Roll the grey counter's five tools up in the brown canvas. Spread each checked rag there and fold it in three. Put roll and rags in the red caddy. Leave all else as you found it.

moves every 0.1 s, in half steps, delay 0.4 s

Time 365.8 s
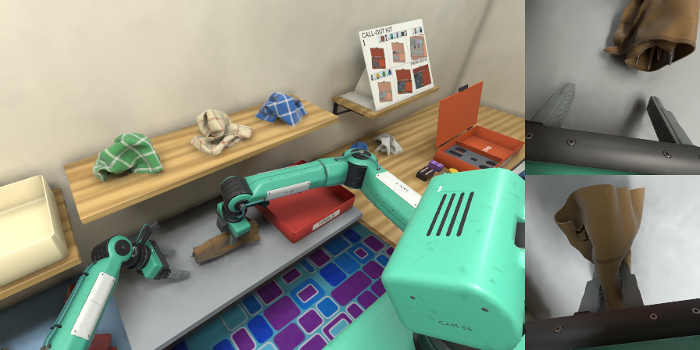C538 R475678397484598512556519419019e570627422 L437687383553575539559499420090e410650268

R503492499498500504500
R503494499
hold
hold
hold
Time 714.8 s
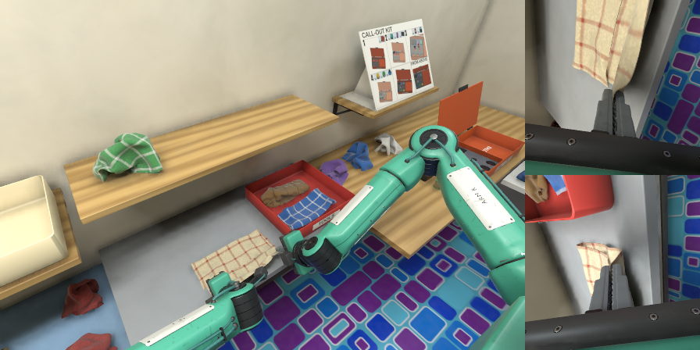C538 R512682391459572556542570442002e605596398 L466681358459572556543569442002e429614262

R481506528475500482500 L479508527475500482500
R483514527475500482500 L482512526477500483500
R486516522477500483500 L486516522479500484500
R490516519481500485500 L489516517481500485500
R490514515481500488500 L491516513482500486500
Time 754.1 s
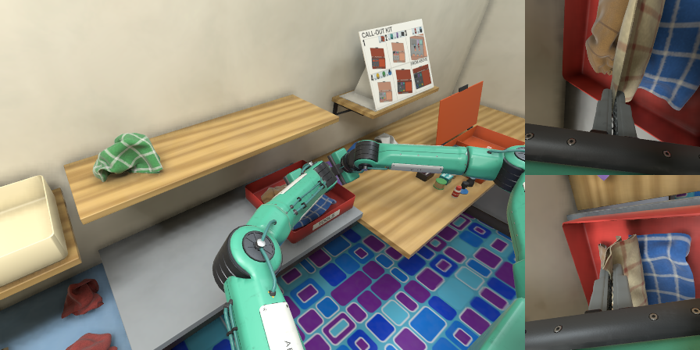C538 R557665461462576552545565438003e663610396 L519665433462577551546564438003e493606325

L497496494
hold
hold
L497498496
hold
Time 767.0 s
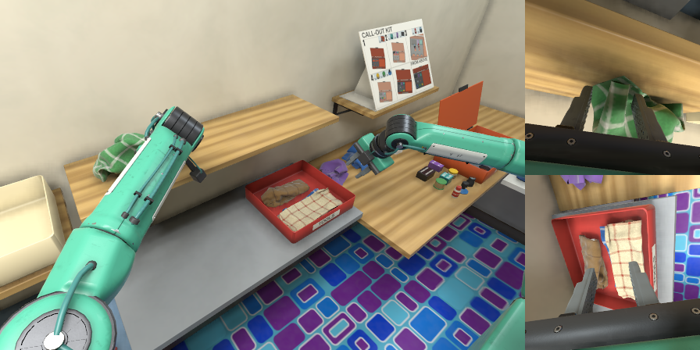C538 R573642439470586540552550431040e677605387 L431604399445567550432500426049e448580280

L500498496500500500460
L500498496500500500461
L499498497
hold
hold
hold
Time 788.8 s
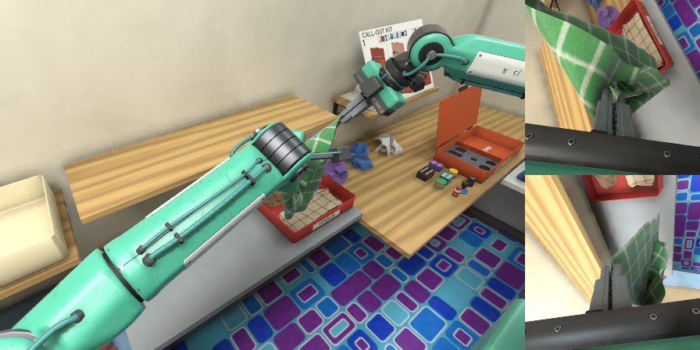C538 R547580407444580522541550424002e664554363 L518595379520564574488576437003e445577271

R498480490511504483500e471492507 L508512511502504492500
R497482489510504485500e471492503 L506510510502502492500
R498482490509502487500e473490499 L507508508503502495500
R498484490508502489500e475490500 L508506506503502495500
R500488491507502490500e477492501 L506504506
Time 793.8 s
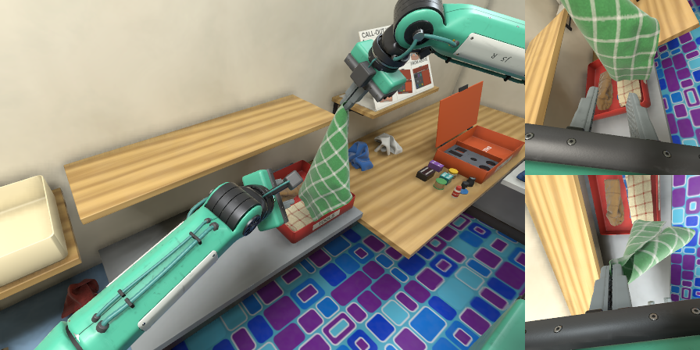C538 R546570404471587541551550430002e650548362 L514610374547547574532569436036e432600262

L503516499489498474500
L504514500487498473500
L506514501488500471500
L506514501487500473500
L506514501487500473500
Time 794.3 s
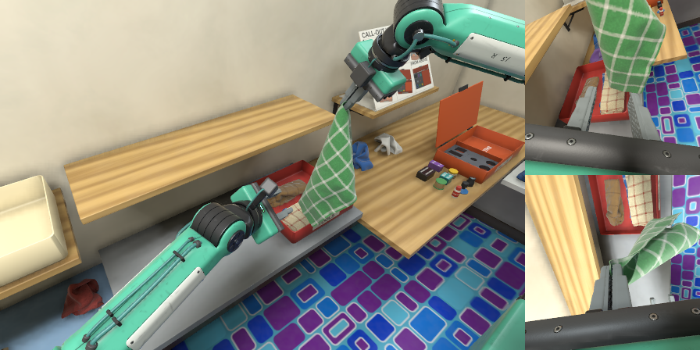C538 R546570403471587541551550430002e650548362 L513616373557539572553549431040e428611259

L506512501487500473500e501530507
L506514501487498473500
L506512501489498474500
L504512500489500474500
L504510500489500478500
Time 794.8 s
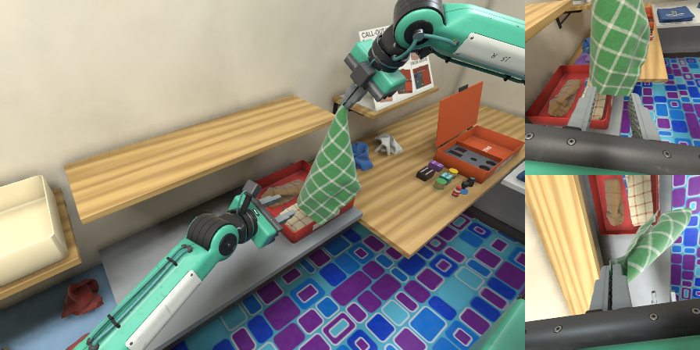C538 R546570404471587541551550430002e650548362 L514620374567531568564524427040e428620260

L504506500492500485500
L503504499497500489500
hold
hold
L503498499500500500500
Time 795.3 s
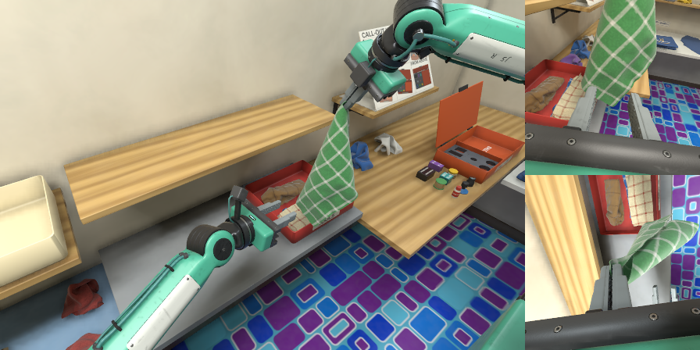C538 R546570404471587541551550430002e650548362 L515623375571523566567504426040e428628260

hold
L502498496
hold
hold
hold
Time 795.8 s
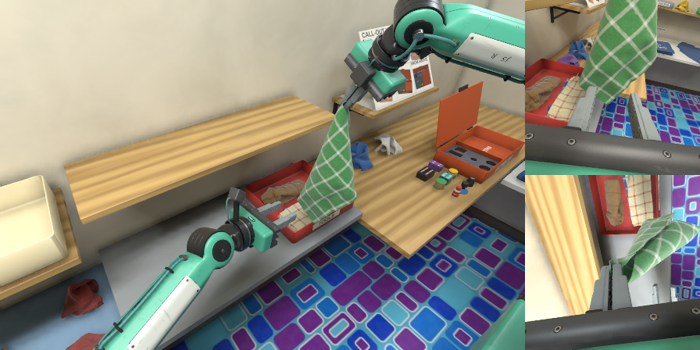C538 R546570403471587541551550430002e650548362 L515624375572521566567500426040e428630261

hold
hold
hold
hold
hold
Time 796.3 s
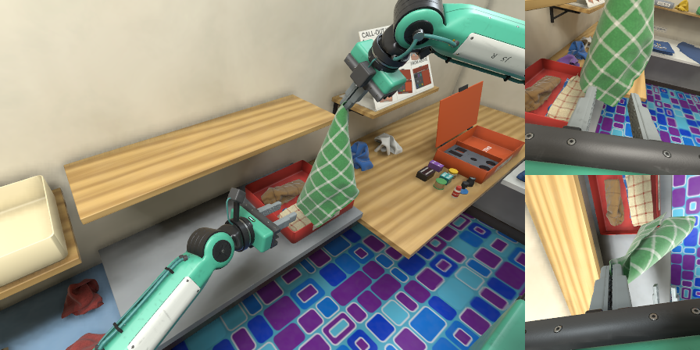C538 R546570403471587541551550430002e650548362 L515624375572521566567500426040e428630260

hold
hold
hold
hold
hold
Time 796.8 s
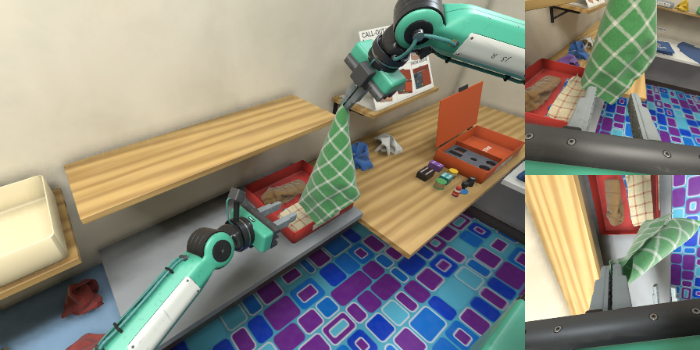C538 R546570403471587541551550430002e650548362 L515624375572521566567500426040e428630260

hold
hold
hold
hold
hold
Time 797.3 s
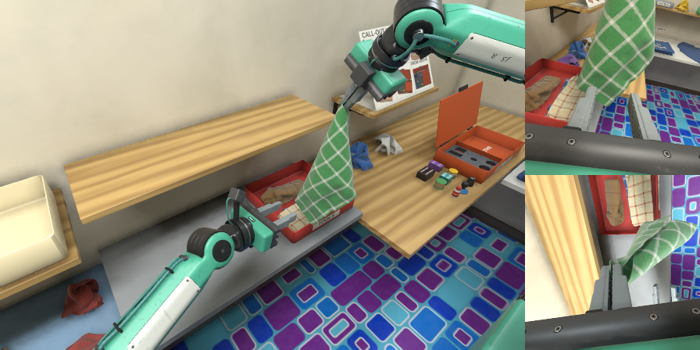C538 R546570403471587541551550430002e650548362 L515624375572521566567500426040e428630260

hold
hold
hold
hold
hold
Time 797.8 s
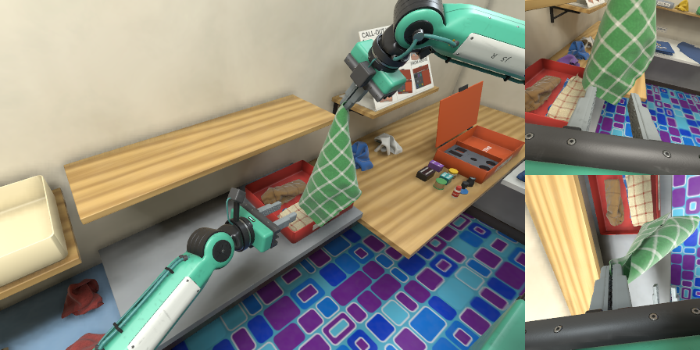C538 R546570403471587541551550430002e650548362 L515624375572521566567500426040e428630260

hold
hold
hold
hold
hold
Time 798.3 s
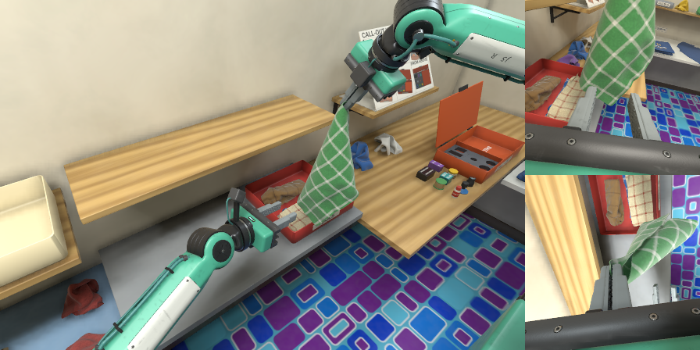C538 R546570403471587541551550430002e650548362 L515624375572521566567500426040e428630260

hold
hold
hold
hold
hold
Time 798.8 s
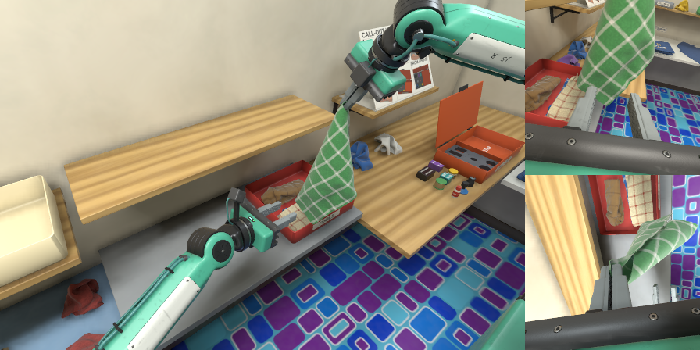C538 R546570403471587541551550430002e650548362 L515624375572521566567500426040e428630260

hold
hold
hold
hold
hold
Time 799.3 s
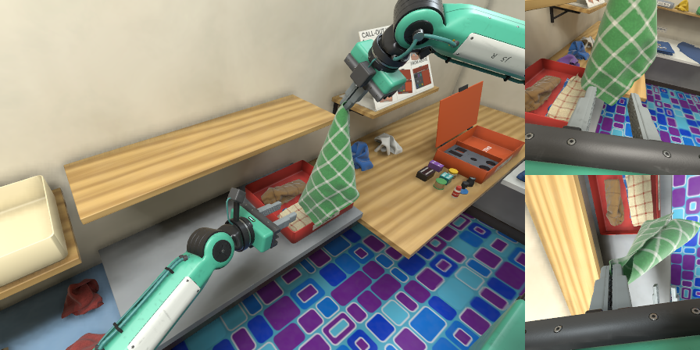C538 R546570403471587541551550430002e650548362 L515624375572521566567500426040e428630260

hold
hold
hold
hold
hold
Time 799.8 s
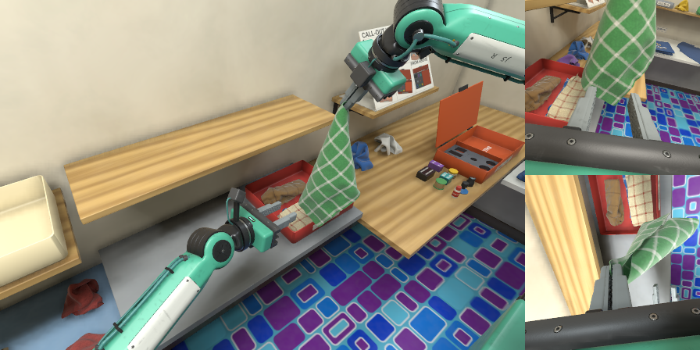C538 R546570403471587541551550430002e650548362 L515624375572521566567500426040e428630260

hold
hold
hold
hold
hold
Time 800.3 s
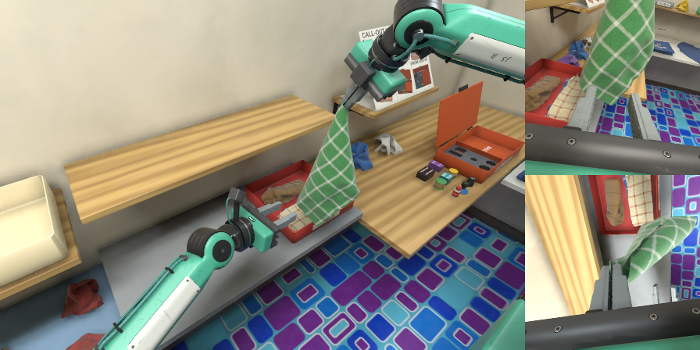C538 R546570403471587541551550430002e650548362 L515624375572521566567500426040e428630260

hold
hold
hold
hold
hold
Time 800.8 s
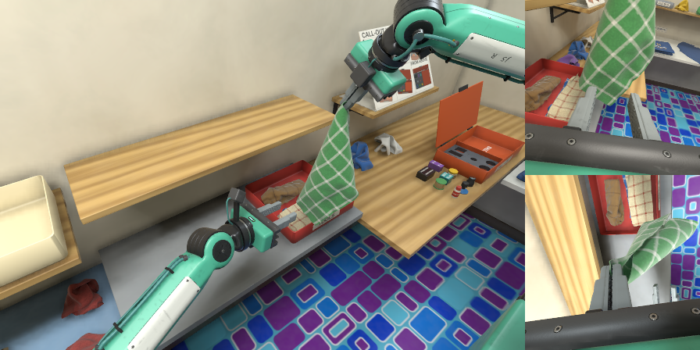C538 R546570403471587541551550430002e650548362 L515624375572521566567500426040e428630260

hold
hold
hold
hold
hold
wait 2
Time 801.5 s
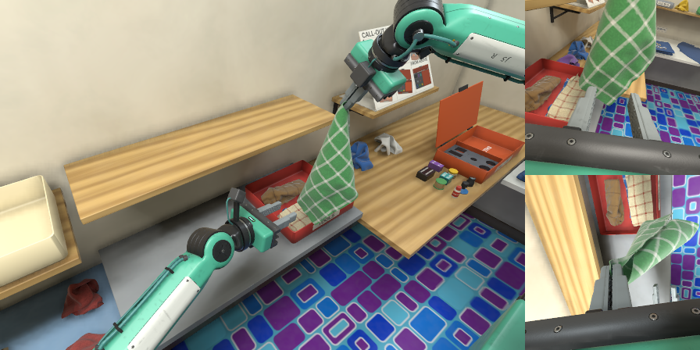C538 R546570403471587541551550430002e650548362 L515624375572521566567500426040e428630260

hold
hold
hold
hold
hold
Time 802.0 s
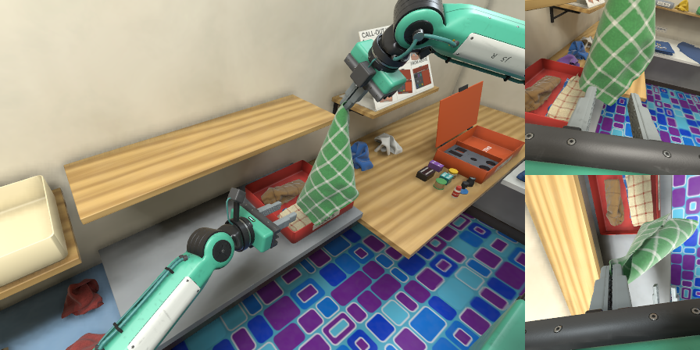C538 R546570403471587541551550430002e650548362 L515624375572521566567500426040e428630260

R501498498500498500500e499510515
R502498496500496500500e499516522
R501500498500494500500e500516521
R502498496502490501500e500516521
R501498494500486500500 L501498498
R502498492500482500500e501526528
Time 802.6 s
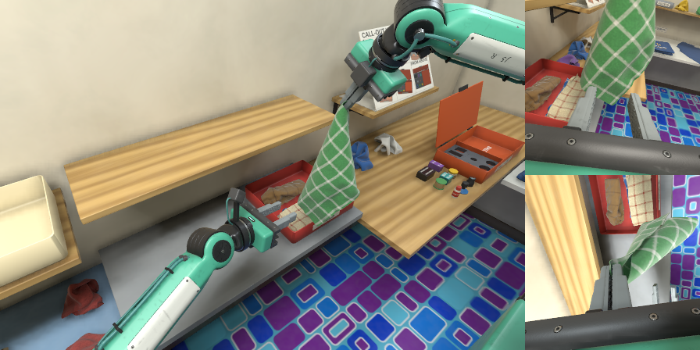C538 R546570403470587540552550431002e650550365 L515624375572521566567500426040e428630260

R502496492500480500500
R503498495500476500500
R502496492500474500500
R503498490500472500500
R501496489500472500500
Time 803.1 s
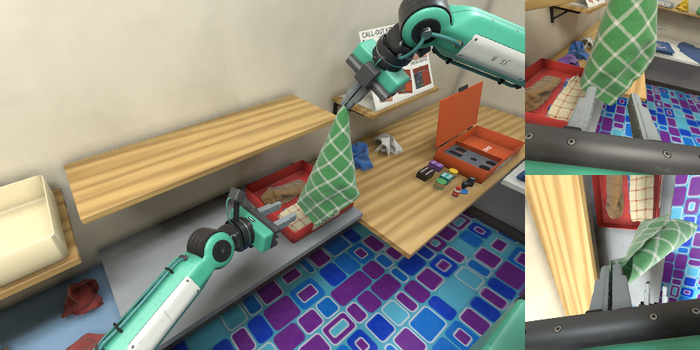C538 R547570402465586536562550439002e652555370 L515624375572521566567500426040e428630260

R501496489500472500500
R501498489500472500500
R503498490500470500500
R503498490500470500500
R501496489500472500500e499510511
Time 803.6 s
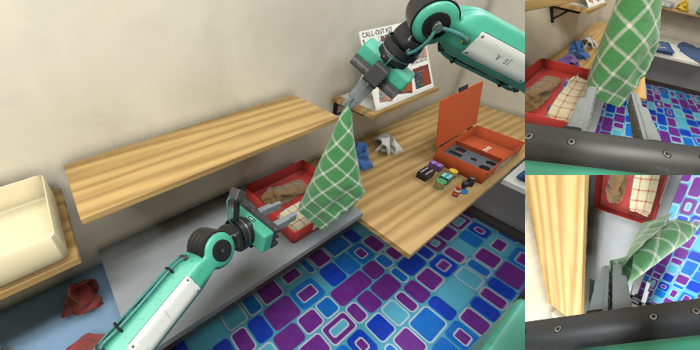C538 R547569401457586527574550455002e654559373 L515624375572521566567500426040e428630260

R501496489500472500500e497508510
R501496489500470500500e496512512
R503498490500470500500
R503498490500472500500
R503496490500472500500
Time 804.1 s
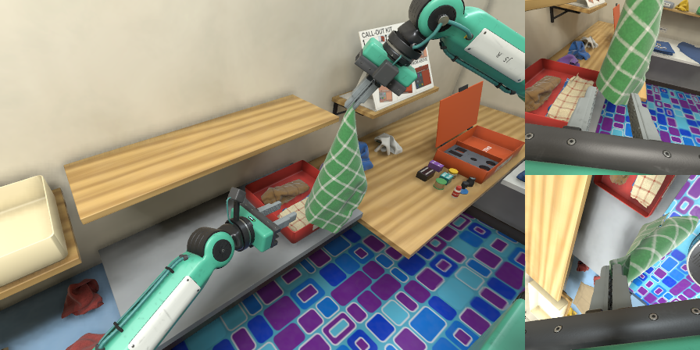C538 R547569398451586512584551480002e655564377 L515624375572521566567500426040e428630260

R501496489500472500500
R501498489501470498500
R501498489501470498500
R503496490500472500500
R503496490500472500500e487504507
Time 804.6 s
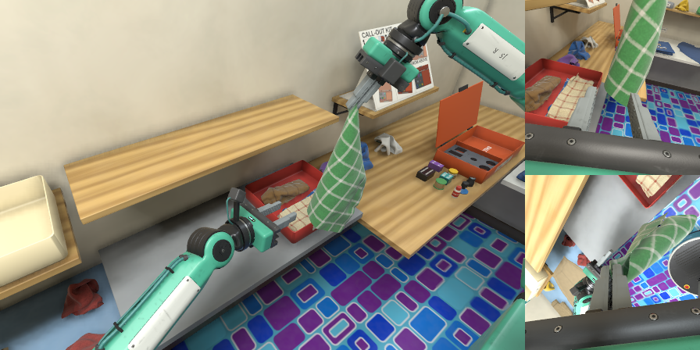C538 R548569397449586500586551501002e655567380 L515624375572521566567500426040e428630260

R501498489500470500500e487496502
R500496487500470500500e485498503
R501496489500472500500e483502507
R502498492500474500500
R503498490500474500500
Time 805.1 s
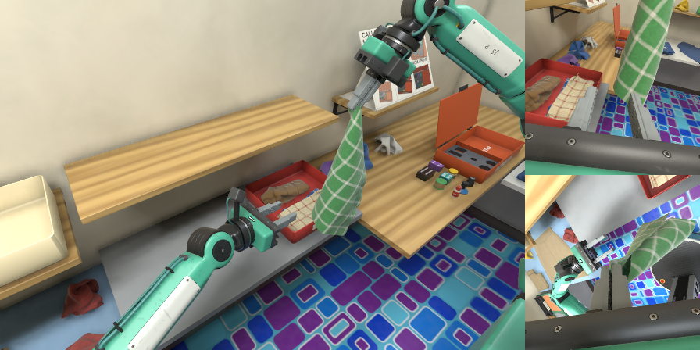C538 R548568395452586486583550525002e652569383 L515624375572521566567500426040e428630260

R503498490500476500500
R502496492501478498500
R502496492501480498500
R502498492500484500500
R503498495502490501500
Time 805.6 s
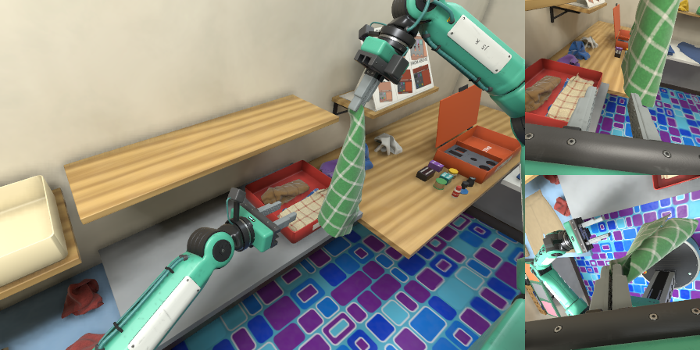C538 R548568392457586473573551546002e648570384 L515624375572521566567500426040e428630260

R502498496502494501500
R500498496500496500500
hold
hold
hold
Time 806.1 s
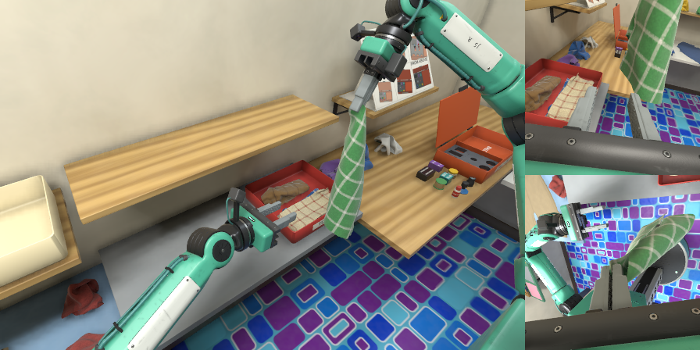C538 R549568391461587468565550557002e644571386 L515624375572521566567500426040e428630260

hold
hold
R504500497
hold
hold
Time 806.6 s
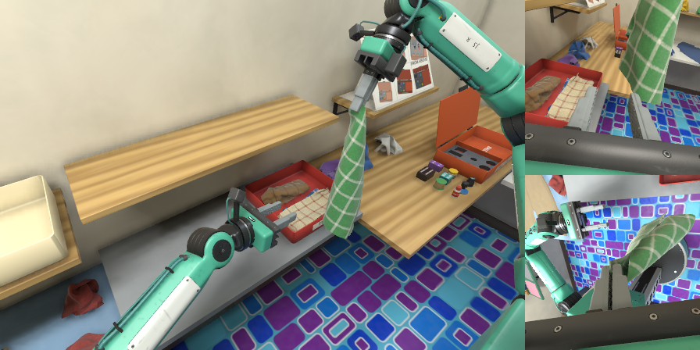C538 R548568391462586467565550557002e644571386 L515624375572521566567500426040e428630260

hold
hold
hold
hold
hold
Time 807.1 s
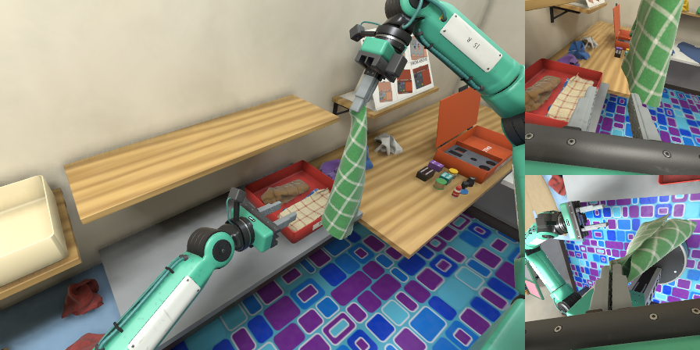C538 R549568391462586468565550557002e644571386 L515624375572521566567500426040e428630260

hold
hold
hold
hold
hold
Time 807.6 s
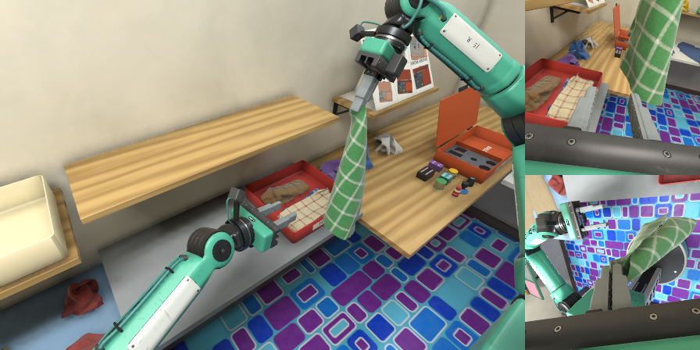C538 R549568391462586467565550557002e644571386 L515624375572521566567500426040e428630260

hold
hold
hold
hold
hold
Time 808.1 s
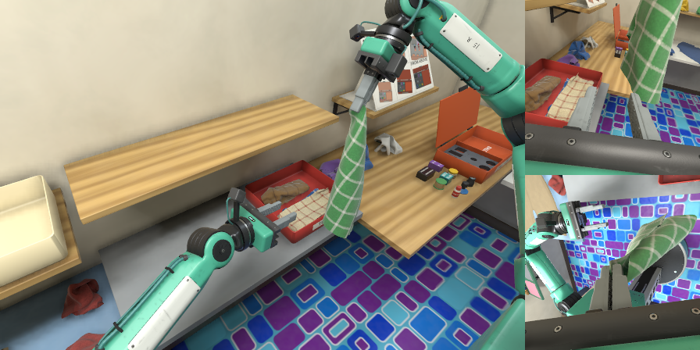C538 R549568391462586468565550557002e644571386 L515624375572521566567500426040e428630260

hold
hold
hold
hold
hold
hold
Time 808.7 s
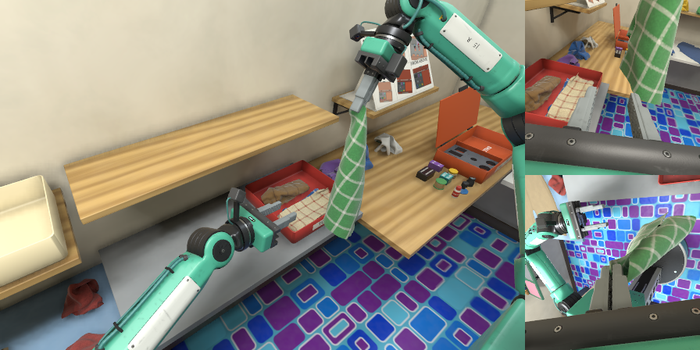C538 R549568391462586468565550557002e644571386 L515624375572521566567500426040e428630260

hold
hold
hold
hold
hold
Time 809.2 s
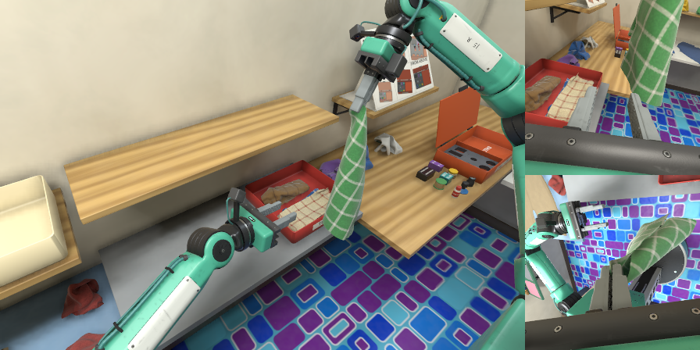C538 R549568391462586468565550557002e644571386 L515624375572521566567500426040e428630260

R500498496500498500500
hold
R500498496500498500500 L501500498500502500500
R502498496500496500500 L500500500500504500500
R501498494500494500500 L500498500500506500500
R502498492502492501500 L500500500500508500500
R503498490502488501500 L498500504500510500500
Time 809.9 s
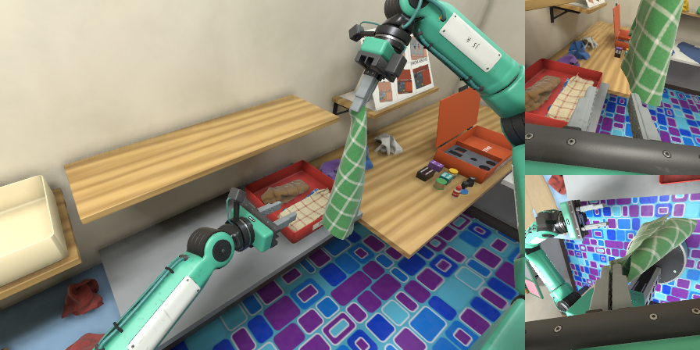C538 R549568391462586467564550558002e644571386 L515624375572521566567500426040e428630260

R502498488500486500500 L498502504500512500500
R503498486500484500500 L497502505500514500500
R503498486500482500500e487498500 L497502505501514498500
R503498486500482500500 L497502505501516498500
R504496484500482500500 L495502504500518500500e515518528
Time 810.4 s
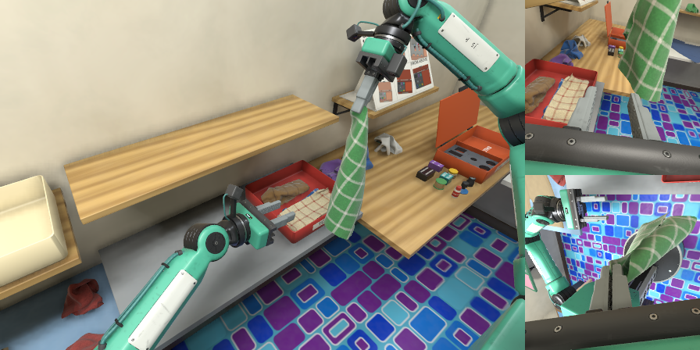C538 R549568390464586465559550563002e643571387 L515624376577521560561500421040e429635263

R504498484500482500500 L494500506500516500500
R503498486500482500500 L497502505500514500500
R502498488500484500500 L498502504500514500500
R502498488500486500500 L496500503501514498500
R504498488501488498500 L496500503503510499500
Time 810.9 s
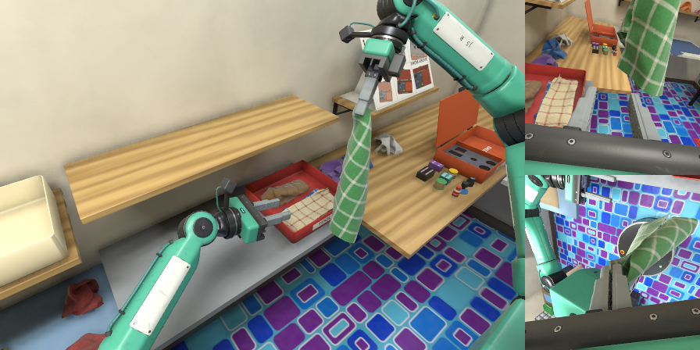C538 R550568387471586459548550572002e641571387 L513625378586521547548500413040e432641269

R503498490501490498500 L499500502502508501500
R502498492500494500500 L500500500499506502500
R501498494500496500500
L501500498500502500500
R502498496500498500500
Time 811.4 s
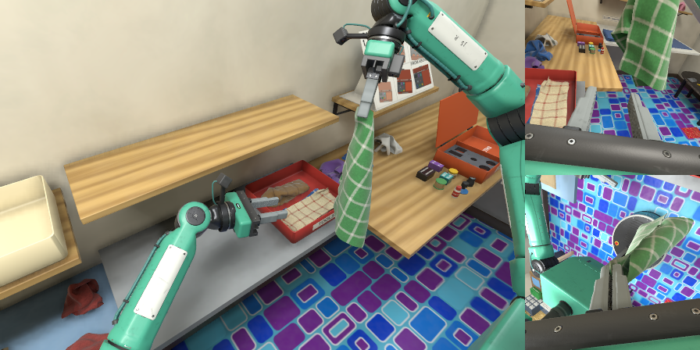C538 R550568384477587455538550578002e638571388 L512626380591520537538500407040e435645275

hold
hold
hold
hold
hold
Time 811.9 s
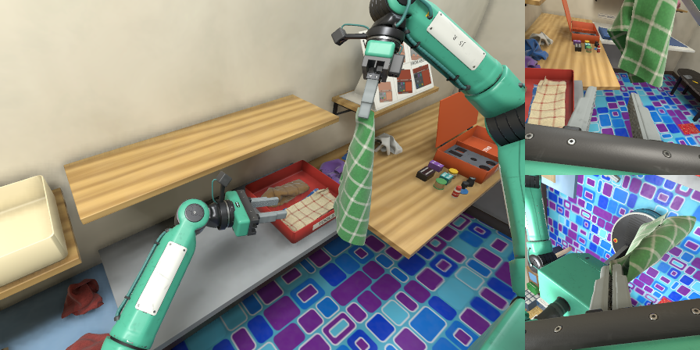C538 R550568383479586455536550579002e637571388 L512626380592521534535500406040e436645276

hold
hold
hold
hold
hold
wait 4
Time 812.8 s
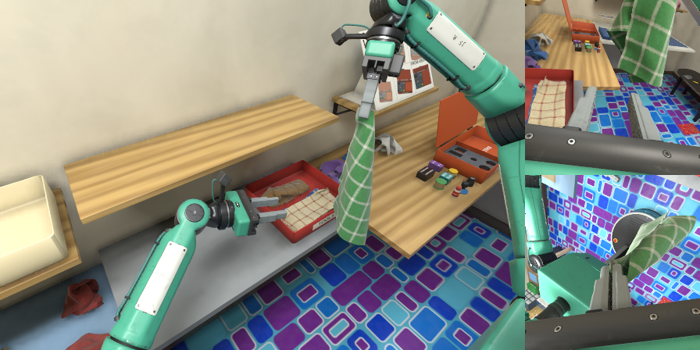C538 R551568383479586455536550579002e637571388 L512626380592521534535500406040e436645276

hold
hold
hold
hold
R499498497
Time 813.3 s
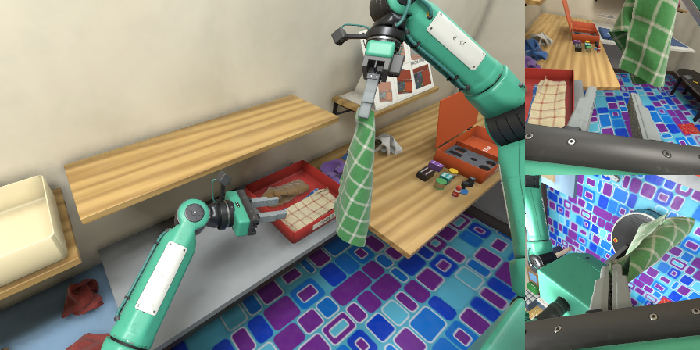C538 R551568383479586455536550579002e637571388 L512626380592521534535500406040e436645276

R499496497 L502498496
R499494497499500502500 L503498495501500498500
R499490497499502502500 L503498495
R498486499499502502500 L504498493502498496500
R496480500498502504500 L506498492503496495500
R495476502497504505500 L507498490503496495500
R495472502495504504500 L508496489503496495500
R495470502495504504500e486488493 L509498487504494493500e496512486
R492468503495506504500 L510498485505494491500e497516485
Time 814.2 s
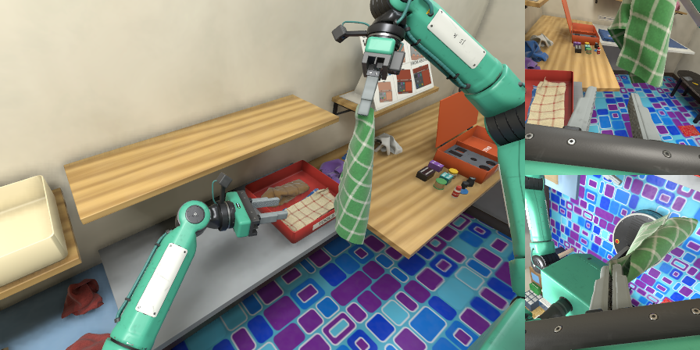C538 R550566384477586454536551578002e636571388 L513626379592519535536500407040e436646275

R493466501495506504500 L513496484505494491500e499520486
R492468503494504506500 L512498486505494491500e500522487
R494468503496504507500 L512500486505494491500
R494466503495506504500 L512498486505494491500
R492466503495506504500 L513498484505494491500
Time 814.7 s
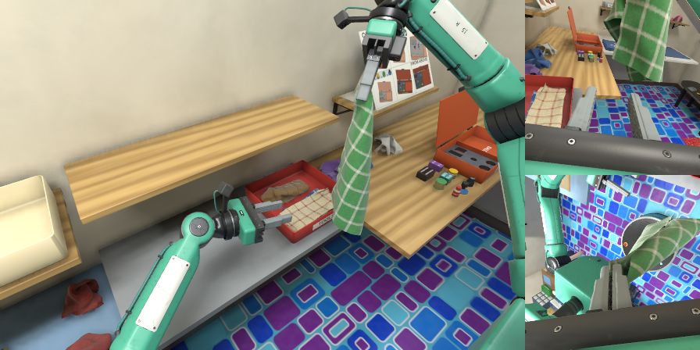C538 R548557385471583451538556574002e633568386 L516626376591511540541501409040e435650271

R492466503494506506500 L513498484505494491500
R494466503494506506500 L512498486505494491500
R494466503494506506500 L512498486505494491500
R493468501495504504500 L512498486505494491500
R495468502495504504500 L512498486505494491500
